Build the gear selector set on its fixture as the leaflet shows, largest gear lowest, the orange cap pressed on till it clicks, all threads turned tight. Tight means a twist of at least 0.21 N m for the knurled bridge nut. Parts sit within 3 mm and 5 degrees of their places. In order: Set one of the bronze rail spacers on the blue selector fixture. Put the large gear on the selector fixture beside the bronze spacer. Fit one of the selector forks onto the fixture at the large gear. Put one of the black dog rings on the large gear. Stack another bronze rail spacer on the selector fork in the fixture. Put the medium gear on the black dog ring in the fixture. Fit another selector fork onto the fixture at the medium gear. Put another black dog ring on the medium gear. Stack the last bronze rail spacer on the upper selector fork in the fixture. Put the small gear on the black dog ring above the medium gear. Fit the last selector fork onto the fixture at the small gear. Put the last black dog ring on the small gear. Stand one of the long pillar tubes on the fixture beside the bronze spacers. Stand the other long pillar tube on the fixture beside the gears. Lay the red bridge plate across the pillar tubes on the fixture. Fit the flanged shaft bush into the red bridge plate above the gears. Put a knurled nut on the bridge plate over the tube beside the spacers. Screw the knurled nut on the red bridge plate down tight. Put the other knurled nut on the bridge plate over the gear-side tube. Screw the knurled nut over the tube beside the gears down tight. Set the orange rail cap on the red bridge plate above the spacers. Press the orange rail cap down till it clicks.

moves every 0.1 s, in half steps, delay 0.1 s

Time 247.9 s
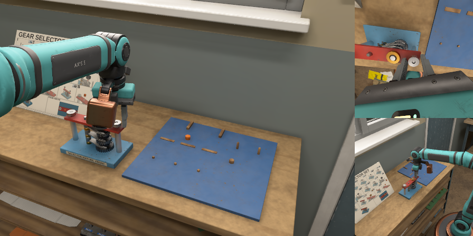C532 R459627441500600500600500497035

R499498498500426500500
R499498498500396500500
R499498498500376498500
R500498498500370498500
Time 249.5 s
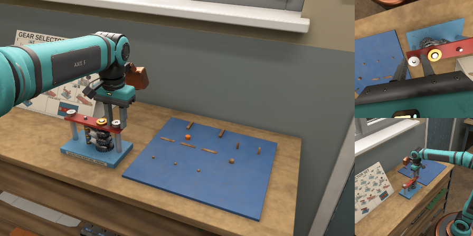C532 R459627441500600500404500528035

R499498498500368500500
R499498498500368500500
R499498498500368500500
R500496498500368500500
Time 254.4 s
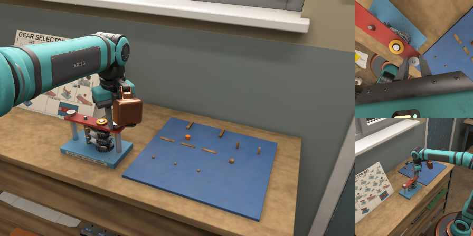C532 R459628441500600500590500544026

R500498498500566500508
R500498498500534500500
R500498498500496500500
R500498498500462500500
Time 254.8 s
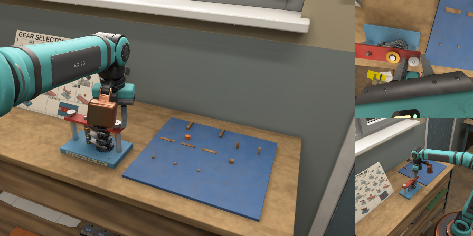C532 R459628441500600500600500497034

R499498498500426500500
R498498500500396500500
R498498500500376500500
R500498500500370500500
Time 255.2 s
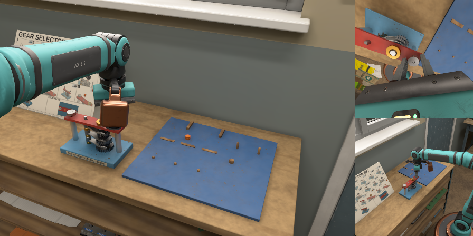C532 R459628441500600500595500533034

R499498498500368500500
R499498498500368500500
R499498498502368499500
R500498498502368499500
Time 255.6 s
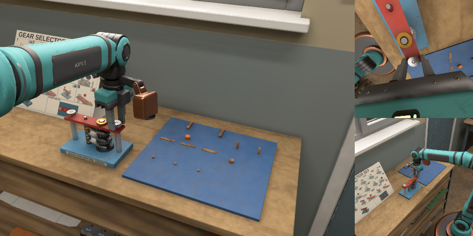C532 R459628441499600500542501591034

R500496498502368499500
R499496498500368500500
R499498498500368500500
R499498498500368500500
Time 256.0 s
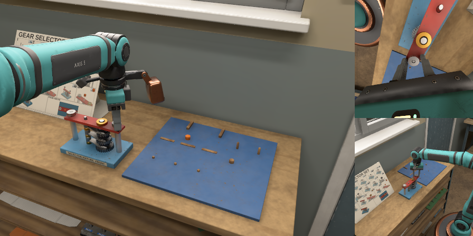C532 R459627441500600500464500593034

R500498498502368500500
R500498498502368500500
R500498498502368500500
R499498498500366500500
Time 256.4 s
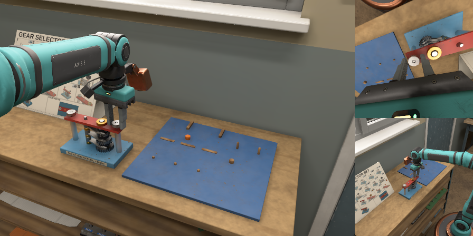C532 R459628441500600500407500538034

R499498498500366500500
R499498498500368500500
R500498498502368500500
R500498498500368500500
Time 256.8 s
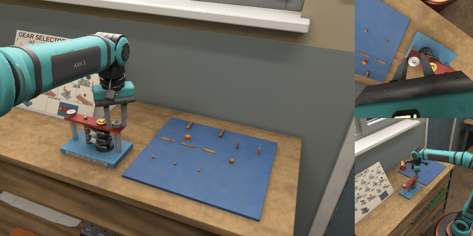C532 R459628441500600500409500458034

R500498498500368500500
R500498500500368500500
R500498500500368500500
R499498498500368500500
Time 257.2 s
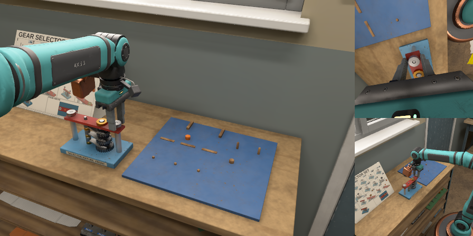C532 R459628441500600500467500406034

R499498498500368500500
R499498498500368500500
R500498498500374500500
R500498498500392500500
